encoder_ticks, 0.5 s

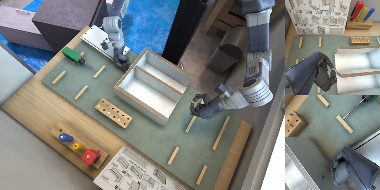R joints 61 26 -81 94 44 -77 99, 446 -70 72, 0 87 -50, 33 -47 -82, 0, tips 21 44 80, 17 48 124, 6 43 74, -10 40 67, -22 39 60. L joints 61 50 -55 89 64 -97 41, 480 276 205, -30 -62 -73, -84 -19 51, 0, tips 18 -36 106, 19 -54 108, 6 -45 65, -10 -42 58, -22 -42 52. Torso joints 683. Base. Camera 800 183 840, -33 -14 -93, -55 83 7
2745,2343,1125,3122,2553,1170,3171,0,21,44,80,17,48,124,6,43,74,-10,40,67,-22,39,60,2737,2614,1423,3055,2777,950,2511,0,18,-36,106,19,-54,108,6,-45,65,-10,-42,58,-22,-42,52,683,0,0,2048

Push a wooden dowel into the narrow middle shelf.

2745,2344,1125,3122,2554,1170,3172,0,21,44,81,17,48,124,6,43,74,-10,40,67,-23,39,60,2806,2552,1427,3020,2787,915,2626,0,18,-39,105,19,-50,106,6,-45,65,-10,-41,59,-21,-42,52,682,0,0,2048
